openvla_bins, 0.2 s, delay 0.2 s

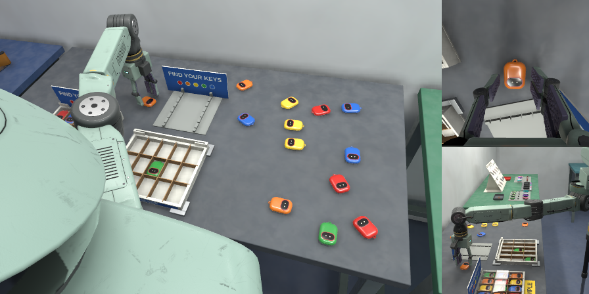R -250 -174 1109, 9 65 75, 52 -67 52, 52. Base. Camera 736, -9 -65 -75

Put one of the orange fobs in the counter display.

128 132 132 128 128 129 111 128 128 128
